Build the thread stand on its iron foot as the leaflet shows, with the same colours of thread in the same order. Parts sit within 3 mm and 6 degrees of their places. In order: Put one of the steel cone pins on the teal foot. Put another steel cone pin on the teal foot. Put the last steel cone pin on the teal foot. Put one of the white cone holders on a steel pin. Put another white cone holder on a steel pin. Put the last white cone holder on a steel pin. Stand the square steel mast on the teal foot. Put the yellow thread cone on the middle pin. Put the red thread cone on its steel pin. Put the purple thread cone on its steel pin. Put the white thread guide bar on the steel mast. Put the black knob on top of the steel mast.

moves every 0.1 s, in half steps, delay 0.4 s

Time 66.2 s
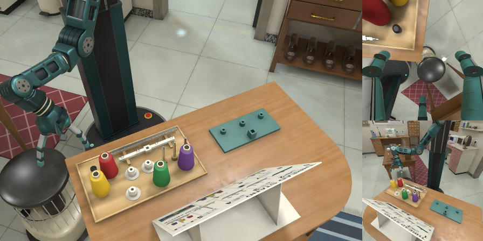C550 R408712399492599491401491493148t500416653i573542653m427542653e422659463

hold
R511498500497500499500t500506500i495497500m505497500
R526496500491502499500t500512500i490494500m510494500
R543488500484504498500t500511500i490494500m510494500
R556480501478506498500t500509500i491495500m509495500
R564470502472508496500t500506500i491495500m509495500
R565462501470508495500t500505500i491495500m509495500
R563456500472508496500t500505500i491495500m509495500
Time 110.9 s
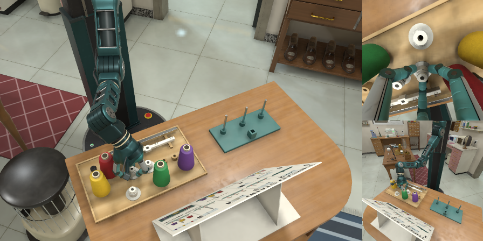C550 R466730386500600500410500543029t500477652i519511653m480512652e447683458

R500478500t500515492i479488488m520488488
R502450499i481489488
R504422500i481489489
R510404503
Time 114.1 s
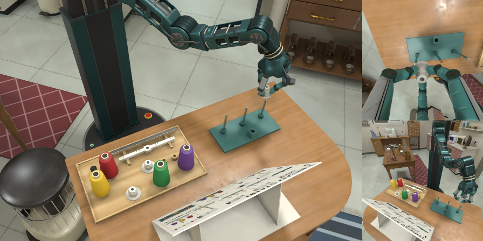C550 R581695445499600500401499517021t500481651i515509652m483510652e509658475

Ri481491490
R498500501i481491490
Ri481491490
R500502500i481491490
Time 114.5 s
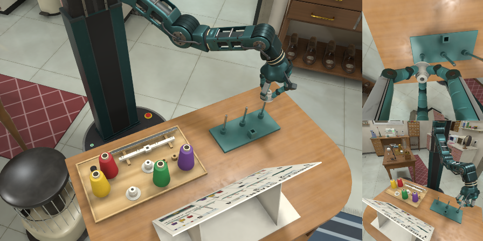C550 R585702447499600500401499516021t500481651i515509652m483510652e510659478

R499506498i481491490
R499512498503500501500i481491490
R499518498i481491490
R502516499i481491490
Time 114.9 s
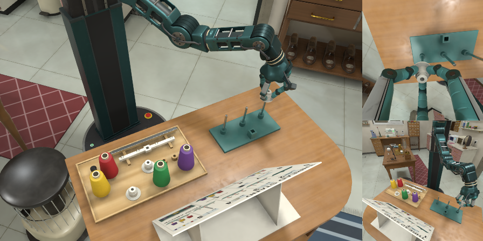C550 R584702447500600500401500516021t500481651i515509652m483510652e510660478

R500512500i481491490
Ri481492490
Ri481492490
Ri481492490
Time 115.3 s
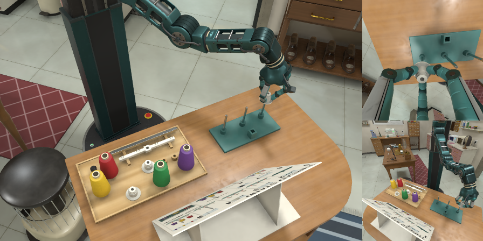C550 R584705447499600501401499516021t500481651i515509652m483510652e510659478

R500502500i481492490
R500514500i481492490
R500530500i481492490
R501542502i481492490
R501548502i481492490m520488487
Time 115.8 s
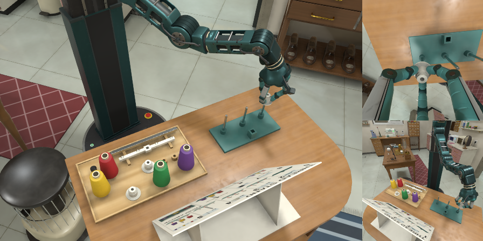C550 R584706447499600501401499516021t500481651i515509652m483510652e509660478

R500552500i481492490
R498552501i481492490
R498540501i481492490m520488488
R500530500t500510496i485494493m515491492
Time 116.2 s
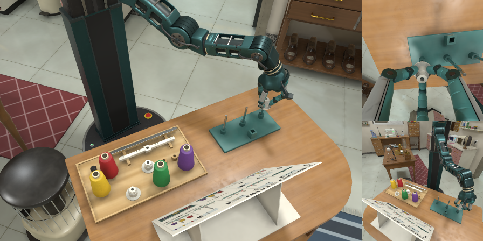C550 R585713447499600501401499516021t500481651i515509652m483510652e509661478

R502518499t500503499i495498498m505497498
R500510500t500499500i501500500m499500500
Rt500499500
Rt500498500i501501500m499501500
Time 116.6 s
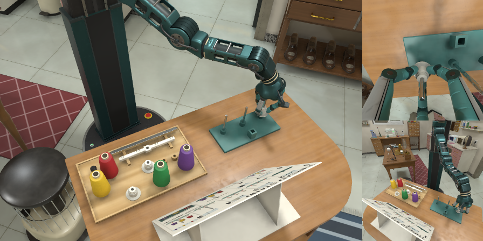C550 R584723447499600501401499516021t500481651i516509652m483510652e509661479

Rt500498500i502501500m499501500
Rt500494500i507504500m495503500
Rt500492500i508505500m494504500
Rt500494500m495503500
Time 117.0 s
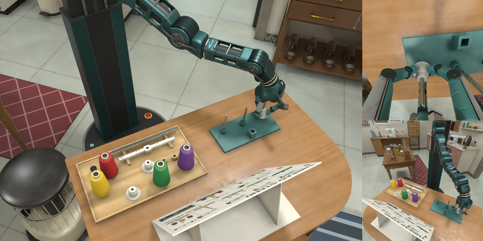C550 R585725447499600501401499516025t500479652i517510652m481511652e509661478

hold
R499488498
R499468498
R500442500i498499499m501499499
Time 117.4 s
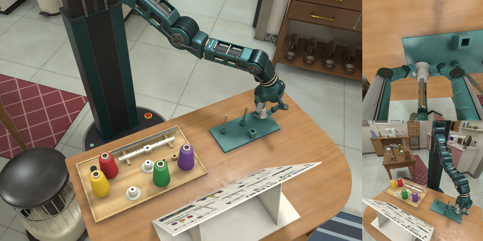C550 R584725447499600501401499516038t500472652i523513652m476514652e509661478

R500416500497500499500t500505499i492495498m507496498
R498402501494500496500t500501500i498499500m501499500
R493406499489500489500t500506498i492495497m508495497
R479418491482500483500t500498501i504502501m497502501
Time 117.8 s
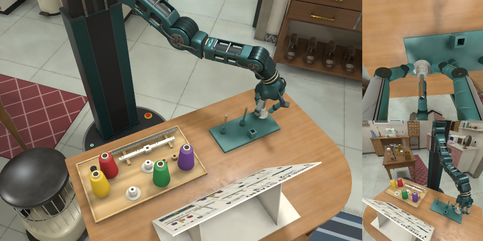C550 R584721447499600501401499516042t500471652i526515652m475515652e508662479

R458432483479500481500
R438444471476500478500m495503502
R421458461473500476500
R408470456473498476500
